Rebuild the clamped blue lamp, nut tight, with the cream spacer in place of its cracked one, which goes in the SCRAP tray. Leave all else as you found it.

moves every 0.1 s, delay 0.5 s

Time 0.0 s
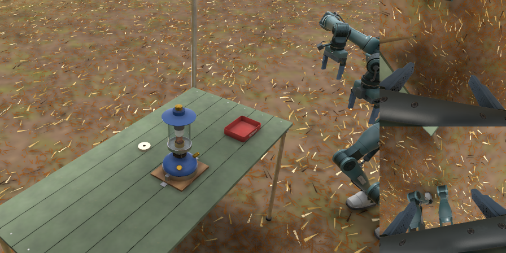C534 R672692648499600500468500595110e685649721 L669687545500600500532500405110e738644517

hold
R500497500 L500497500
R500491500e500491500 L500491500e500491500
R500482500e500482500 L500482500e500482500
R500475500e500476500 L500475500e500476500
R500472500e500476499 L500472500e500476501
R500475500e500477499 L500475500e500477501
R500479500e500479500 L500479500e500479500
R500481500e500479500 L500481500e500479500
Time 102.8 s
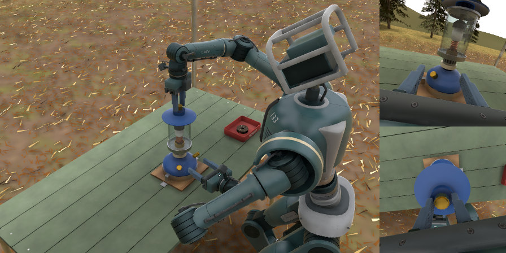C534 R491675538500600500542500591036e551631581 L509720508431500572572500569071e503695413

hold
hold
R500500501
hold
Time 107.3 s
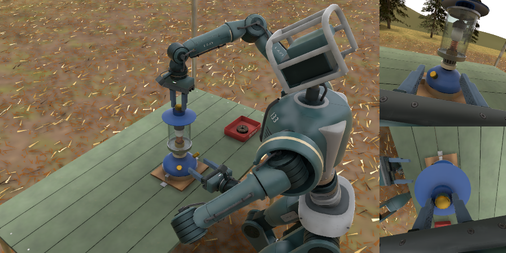C534 R491675537500600500415500553036e559608568 L509720508431500572572500569071e503695413

R500500499500444501500
R500501500500443501500
R500500501500444501500
R501500500500444500500
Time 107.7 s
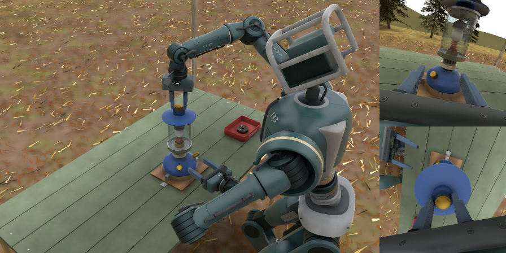C534 R491675537500600500400500505036e558611571 L509720508431500572572500569071e503695413

R501500500500444500500e497509505
R500500500500444500500
R500500500500443501500
R499501500499444501500
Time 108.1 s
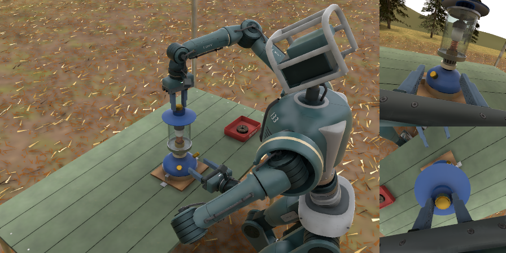C534 R491675537500600500428500431036e556615575 L509720508431500572572500569071e503695413

R500500500500444500500e497508503
R500500500500444500500
R500500500500443500500
R500501501499443500500
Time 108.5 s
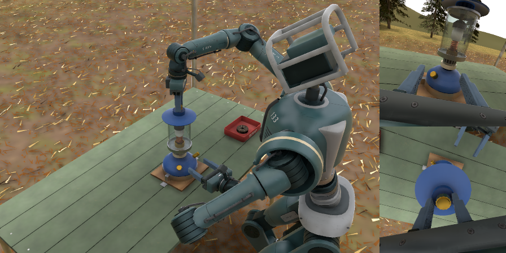C534 R491675537500600500499500400036e555620577 L509720508431500572572500569071e503695413

R500500500500444501500e498507502
R500500500500444501500
R500499499500444501500
R500500500500444500500
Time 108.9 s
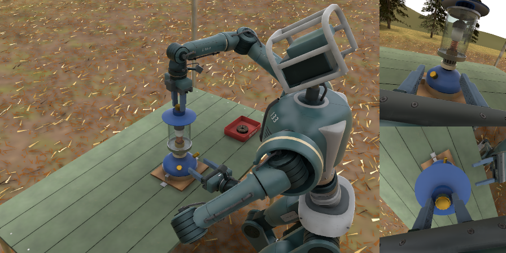C534 R491675537500600500572500430036e553624579 L509720508431500572572500569071e503695413

R500500500500444500500e498506501
R500500500500444500500
R500500500500444500500
R500501500500444500500
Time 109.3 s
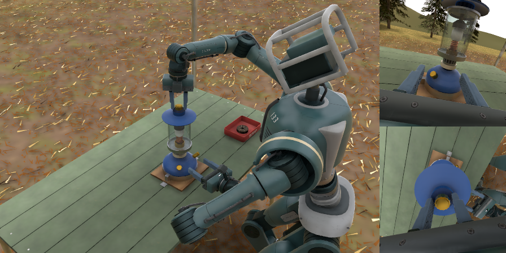C534 R491675537500600500600500504036e552627580 L509720508431500572572500569071e503695413

R500500500500447500500e499504501
R500500500500465500500
hold
hold
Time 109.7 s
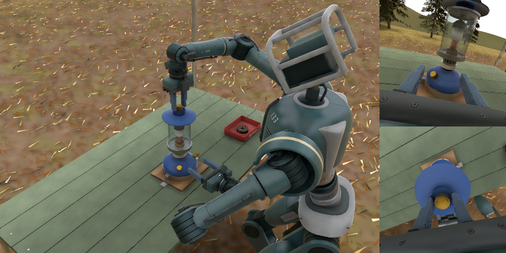C534 R491675537500600500567500574036e551631580 L509720508431500572572500569071e503695413

R500500500500500500463
hold
hold
hold
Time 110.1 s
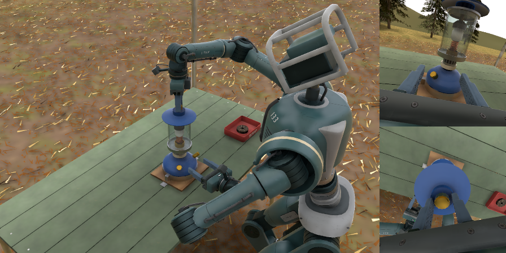C534 R491675537500600500504500600036e551633581 L509720508431500572572500569071e503695413

R500500501500504500500
R500500501500523500500
R500500501500543500500
R500500501500554500500
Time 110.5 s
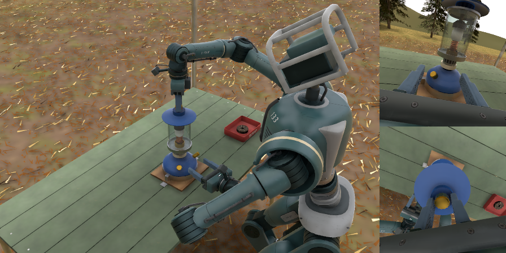C534 R491675537500600500502500600028e551633581 L509720508431500572572500569071e503695413

R500500501500557500500
R500500501500558499500
R500500501500557499500e503491498
R500500501500557499500
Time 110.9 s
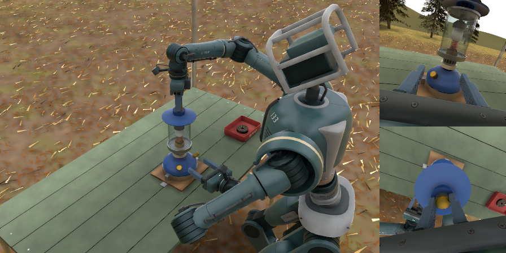C534 R491675537500600500514500599026e551632581 L509720508431500572572500569071e503695413

R500500501501557499500
R501500501501557499500
R501500501500557499500
R501500501500557499500e504489497
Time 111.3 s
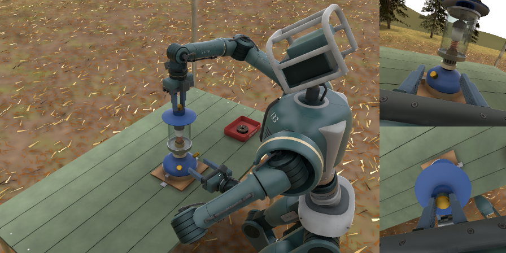C534 R491675537500600500580500560026e551630580 L509720508431500572572500569071e503695413

R501500501500557499500
R501500501500557498500
R501500501500557498500
R501500501500557499500
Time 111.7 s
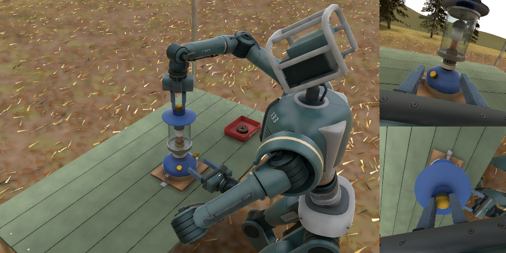C534 R491675537499600500599501484026e552627580 L509720508431500572572500569071e503695413

R501500501500557499500e504488495
R502500501500557499500
R502500500500557499500
R502500500500557499500
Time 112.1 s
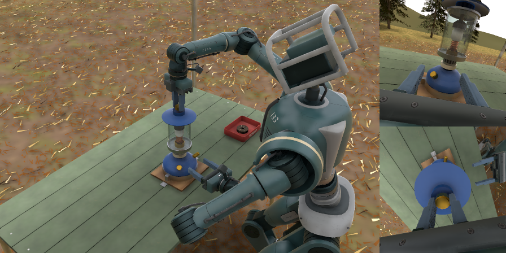C534 R491675537499600500557500418026e554623578 L509720508431500572572500569071e503695413

R501500500500557499500
R501500500500557499500
R501500500500558499500
R501501500500557499500e505486489
